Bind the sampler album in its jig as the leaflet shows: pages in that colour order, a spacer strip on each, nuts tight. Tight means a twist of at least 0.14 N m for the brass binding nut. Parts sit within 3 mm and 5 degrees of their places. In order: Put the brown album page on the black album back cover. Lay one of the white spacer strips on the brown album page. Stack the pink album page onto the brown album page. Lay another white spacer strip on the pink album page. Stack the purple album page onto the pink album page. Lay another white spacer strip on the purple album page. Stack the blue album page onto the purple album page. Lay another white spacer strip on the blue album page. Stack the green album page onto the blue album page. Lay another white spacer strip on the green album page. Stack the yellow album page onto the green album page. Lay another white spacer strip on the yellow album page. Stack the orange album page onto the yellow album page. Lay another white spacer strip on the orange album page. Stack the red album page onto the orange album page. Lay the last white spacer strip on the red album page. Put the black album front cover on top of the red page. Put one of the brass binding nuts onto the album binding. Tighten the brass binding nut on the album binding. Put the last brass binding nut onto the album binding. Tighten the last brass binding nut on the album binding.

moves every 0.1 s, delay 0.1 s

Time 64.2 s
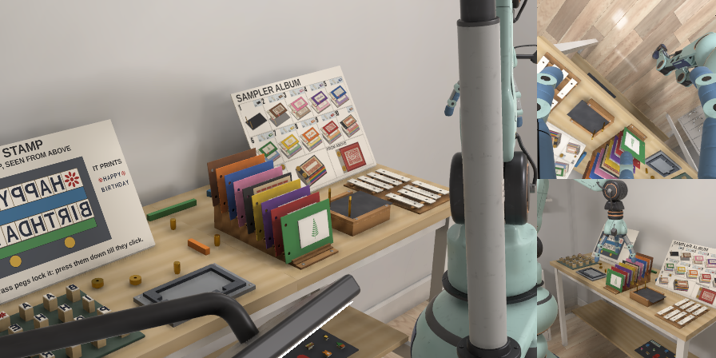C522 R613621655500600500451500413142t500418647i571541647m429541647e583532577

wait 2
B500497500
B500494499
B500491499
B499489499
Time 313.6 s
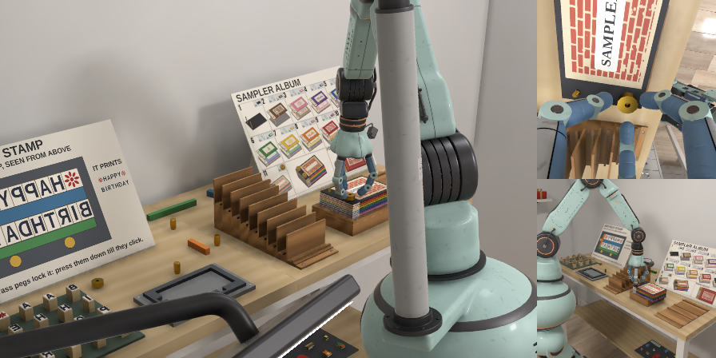C522 R543675677500600500540500408036t500474646i522513646m478513646e548545619

R467488483499481500500
R467490482499481500500
R467492482500481500500
R466494482500482500500
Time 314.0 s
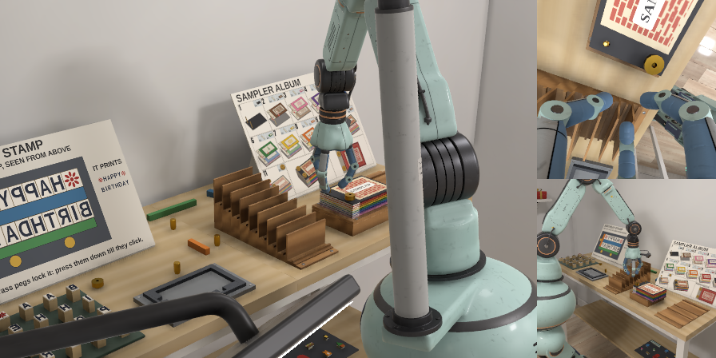C522 R529669670501600500563500423036t500474646i522513646m478513646e543542612

R465495482499482501500
R466496482499481501500
R466497483500481501500
R465497482500482501500
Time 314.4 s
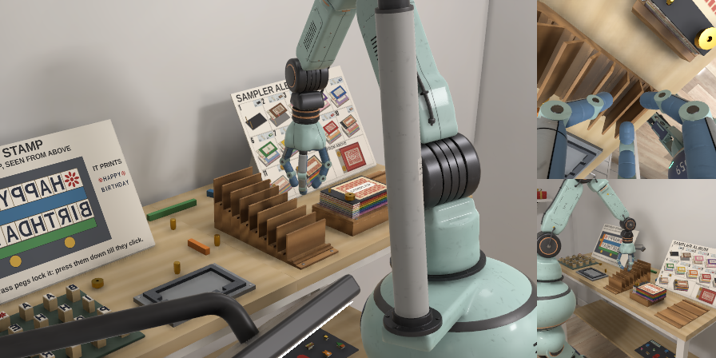C522 R513667662500600500583499444036t500474646i522513646m478513646e539541607

R466498482500482500500
R466498482499482500500
R466499482499482501500
R465500482500482501500
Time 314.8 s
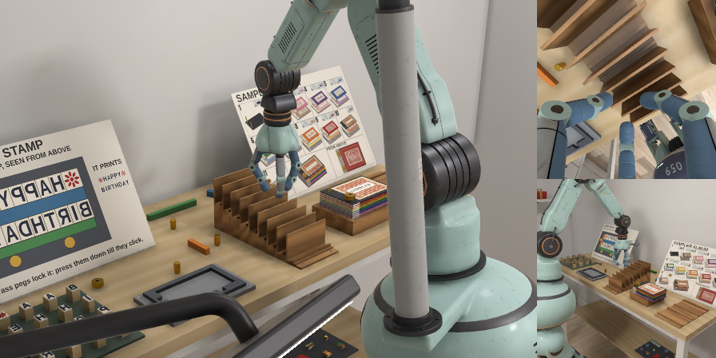C522 R496666653501600500596499473036t500474646i522513646m478513646e533541604

R465500482500481501500
R466501482499481500500
R466501482499482500500
R466501482500482501500
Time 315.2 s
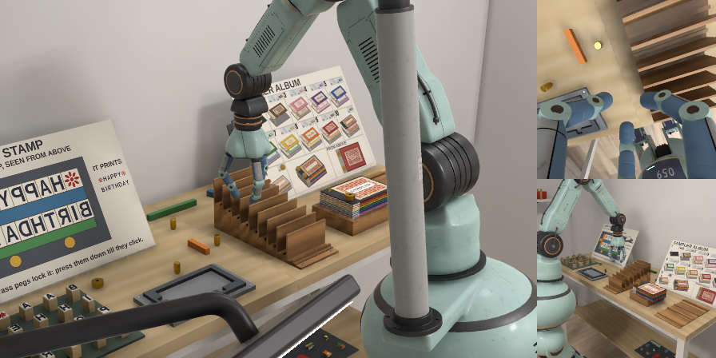C522 R481667645501600500600499501036t500474646i522513646m478513646e527544602

R466502482500481501500
R465503482500481501500
R465503482500482501500
R466503482499482500500
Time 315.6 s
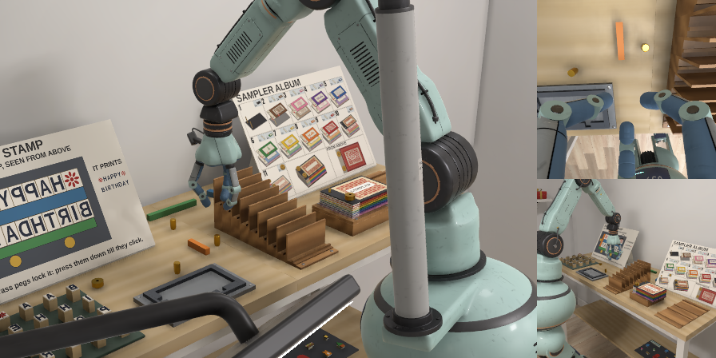C522 R467668638500600500597500526036t500474646i522513646m478513646e520547600

R466504482499481500500
R466505482500481501500
R466506483500482501500
R466506482500482501500
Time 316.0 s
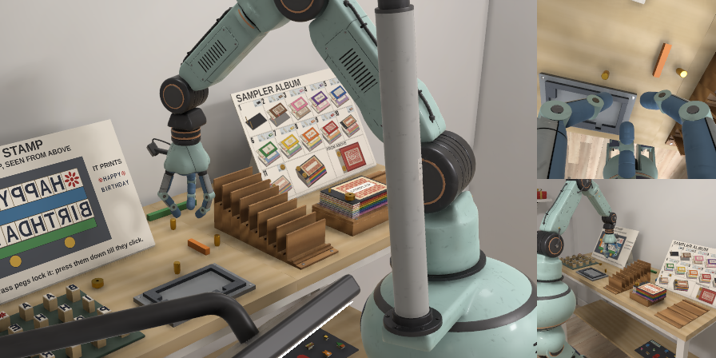C522 R452669630501600500585500553036t500474646i522513646m478513646e511552599

R465507482500482501500
R466508483500482501500
R467509483500481501500
R467510483500481500500
